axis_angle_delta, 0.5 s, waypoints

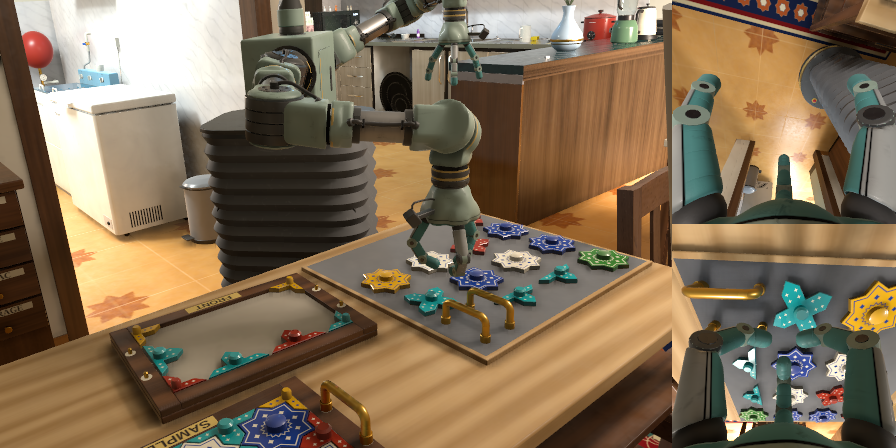R 404 -571 80, 0 0 -100, -34 94 0, 30, tips 0 -23 133, 20 12 133, -20 11 133. L 421 242 299, 0 0 -100, 0 -100 0, 142, tips 0 82 147, 71 -41 147, -71 -41 147. Base. Camera 395 -1505 507, -18 92 -34, 98 17 -6

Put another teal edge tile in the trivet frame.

right position: 16.8 9.5 -0.2; rotation: 0.00 -0.01 1.00 47.5; gripper: 3.1; thumb: 0.0 0.0 0.0; index: 0.0 0.0 0.0; middle: 0.0 0.0 0.0
left position: -0.1 0.0 0.0; rotation: -0.97 -0.25 0.07 0.1
base: 0.0 0.0 0.0
